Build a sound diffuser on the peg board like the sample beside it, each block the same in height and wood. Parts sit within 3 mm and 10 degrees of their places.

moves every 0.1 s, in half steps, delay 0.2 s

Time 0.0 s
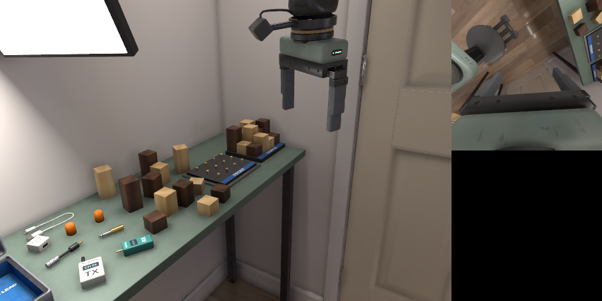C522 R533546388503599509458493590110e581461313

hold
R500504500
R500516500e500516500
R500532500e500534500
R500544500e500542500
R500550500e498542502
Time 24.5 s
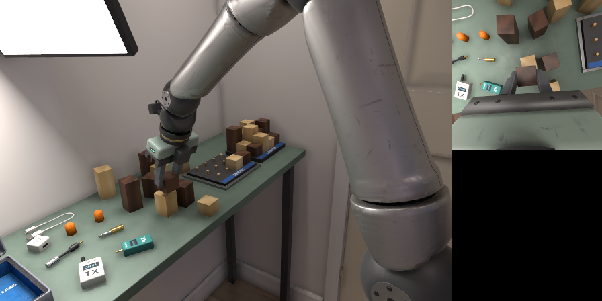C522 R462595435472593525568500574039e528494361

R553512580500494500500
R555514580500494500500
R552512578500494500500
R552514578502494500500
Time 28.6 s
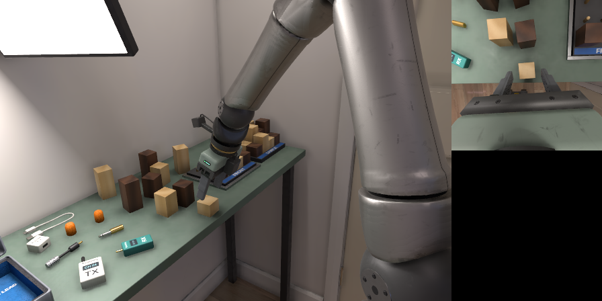C522 R484605434468593521554500584060e540492363

R498512500
R493534504
R491546506
R493542506
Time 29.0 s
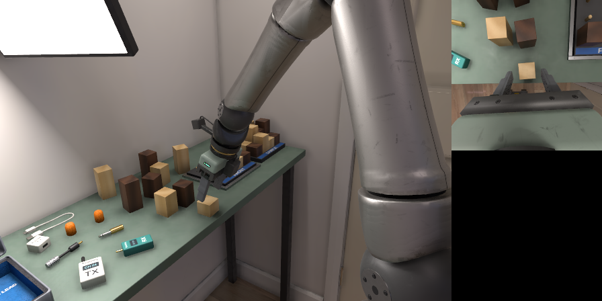C522 R483609434468593520554500584060e539493366

R495528503
R498512500
hold
R500500500
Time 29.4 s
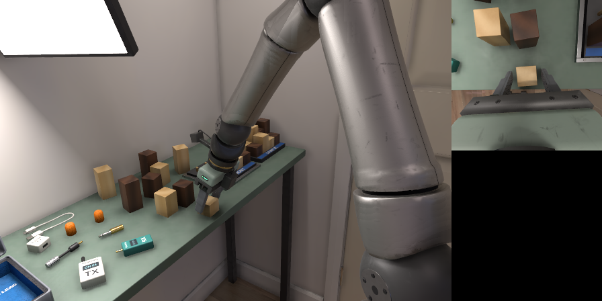C522 R482615435468593520554500584060e537496371

hold
R500500500500500500460
R500500500500500500460
R500500500500500500460
R500500500500500500490
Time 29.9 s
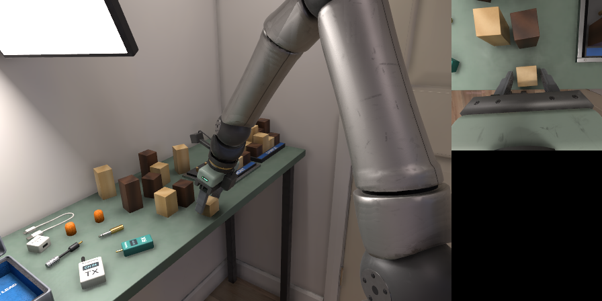C522 R482615435468593520554500584039e537496371

R500486502500500500490
R499460506500500500490
R499440523
R498434546500502500500
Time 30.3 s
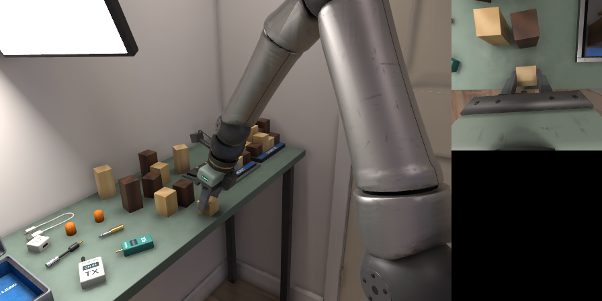C522 R482613435468593520554500584039e538495369

R497444568500504500500
R497460587
R498480599500504500500
R496492603
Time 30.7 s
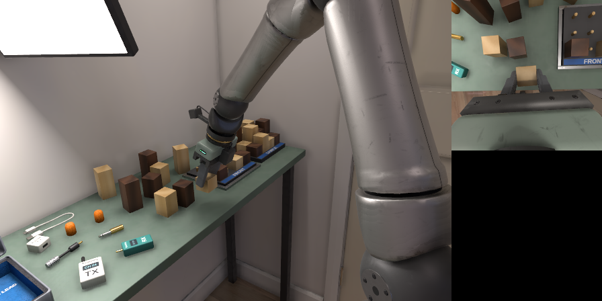C522 R482601444469593521556500583039e538495368

R496500601502504500500
R495504597502504500500
R496506583
R498510566500502502500
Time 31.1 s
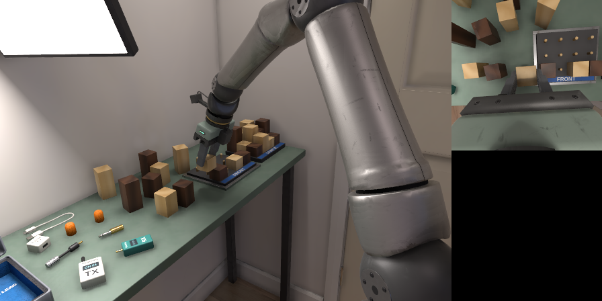C522 R481598469470593522558500581039e533505385

R499510543
R500506518
hold
hold
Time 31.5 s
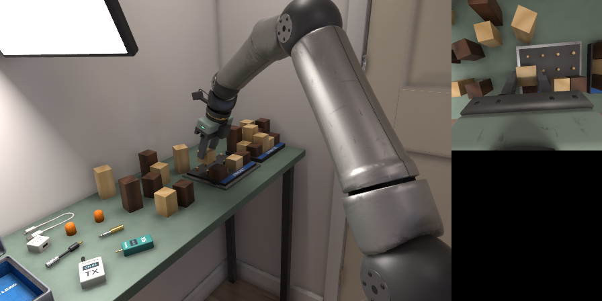C522 R480600482470593522559500581039e532511393

R500500500
R498504500
R498510500
R500520500
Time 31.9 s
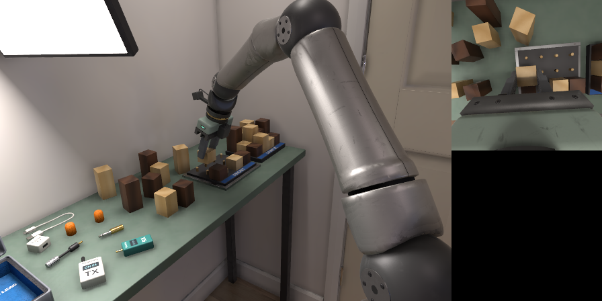C522 R480600482469593522559500581039e532511393

R500534500
R500544500
R500544500
R500532500
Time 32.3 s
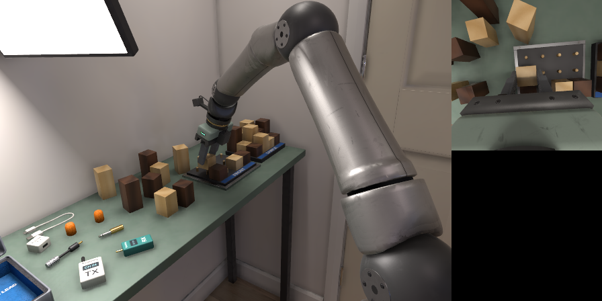C522 R480607482469593522559500581039e531514395

R500516500
hold
hold
R500502500500500498510
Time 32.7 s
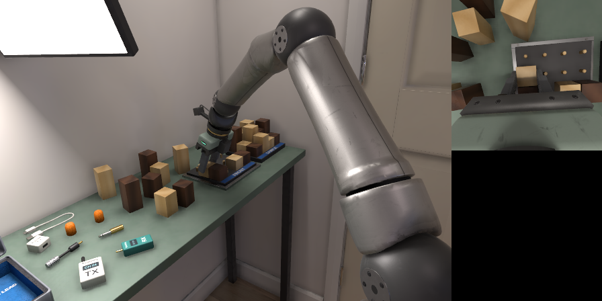C522 R480611482469593522559500581039e531515396

R500502500500500498508
hold
hold
R502486498
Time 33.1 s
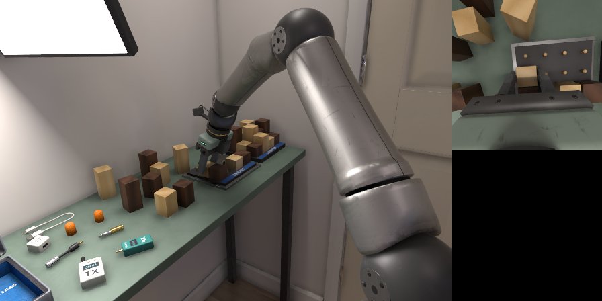C522 R480612482470593522559500581047e531515396

R507464494
R501450479
R486452456500500502500
R471460435
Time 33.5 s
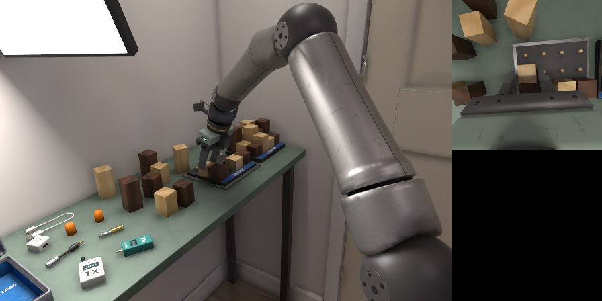C522 R480605480470593522559500581047e532511393

R465470424502498502500
R461476417
R461478417500498500500
R459482417500498500500
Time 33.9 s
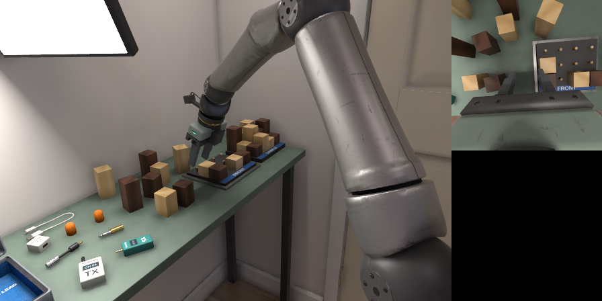C522 R473598464468592523558500581047e531502380

R457484417500498502500
R457490419
R458500423500498502500
R461512437
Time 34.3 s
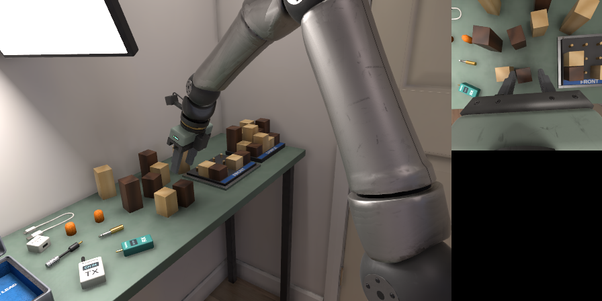C522 R464594445467592523557500582047e530496368

R473526461
R483528481
hold
R498502498
